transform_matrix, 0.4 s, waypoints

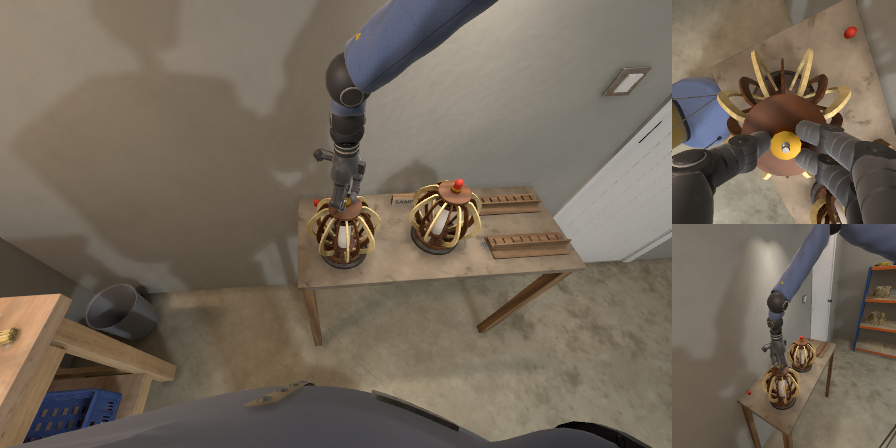R 669 58 263, 0 0 -100, 96 -28 0, 24, tips 0 -24 177, 15 21 178, -15 23 178. Base. Head 8 53. Camera 131 9 865, 60 8 -80, 14 -99 0
matrix: 0.280 0.960 0.004 0.669 0.960 -0.280 -0.004 0.058 -0.002 0.005 -1.000 0.263; gripper: 0.024; thumb: 0.000 -0.024 0.177; index: 0.015 0.021 0.178; middle: -0.015 0.023 0.178
base: 0.000 0.000 0.000
head: 0.136 0.921

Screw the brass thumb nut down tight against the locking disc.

matrix: 0.633 0.774 0.001 0.669 0.774 -0.633 0.000 0.057 0.001 0.001 -1.000 0.262; gripper: 0.008; thumb: 0.000 -0.018 0.174; index: 0.015 0.016 0.176; middle: -0.015 0.018 0.177
